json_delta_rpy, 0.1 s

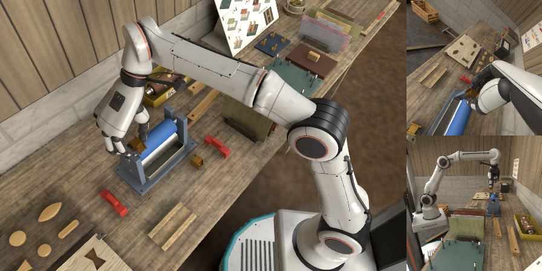R 638 -146 221, -10 -12 -99, 57 81 -15, 21, tips 21 45 176, 34 87 178, 8 88 178, -14 61 80, -31 60 73. Base. Camera 449 299 915, 1 -58 -82, -99 -9 5

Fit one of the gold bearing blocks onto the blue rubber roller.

{"arm": {"position": {"x": 10.9, "y": 0.9, "z": -3.1}, "rotation": {"roll": -0.6, "pitch": 0.4, "yaw": 0.0}, "grip": 0.05}}
